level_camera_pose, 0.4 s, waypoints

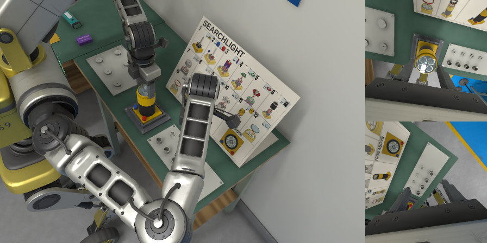R 73 677 405, 0 100 0, -15 0 -99, 80. L -76 711 609, 0 100 0, 59 0 -81, 57. Base. Camera 860, 5 83 56, 100 -6 0
R518669351500600500485500401080 L481678402500600500559500419057 B500500500

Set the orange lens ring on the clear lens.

L481674403500600500559500419057
